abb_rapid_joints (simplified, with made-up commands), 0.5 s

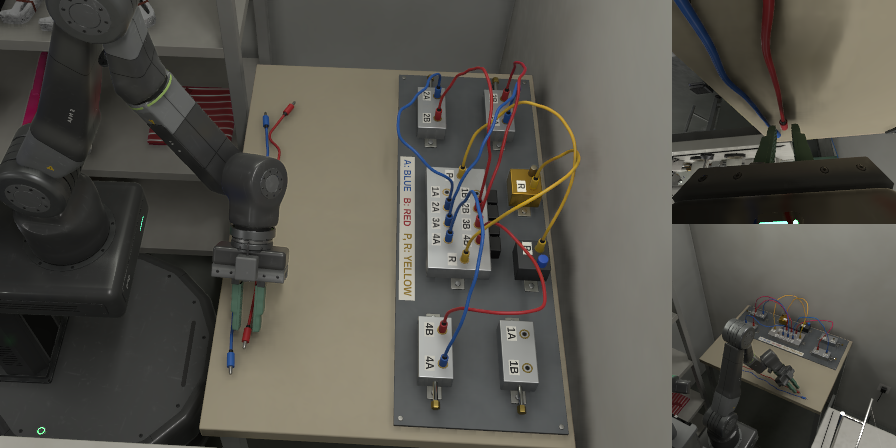R joints 5 33 119 -66 51 -38, 417 -218 825, -5 -70 -71, 100 -6 0, 21. Torso joints 329. Base. Camera 584 -811 1948, -3 57 -82, 100 5 0
MoveAbsJ [5.3,33.0,118.8,-65.6,50.7,-38.0], v10, fine, tool0;
g_MoveTo 20.5;
Set_torso [329.1];
Set_base [0.0,0.0,0.0];

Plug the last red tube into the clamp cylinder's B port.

MoveAbsJ [6.4,34.5,119.2,-68.0,49.4,-35.8], v30, fine, tool0;
Set_base [0.0,-0.1,0.0];
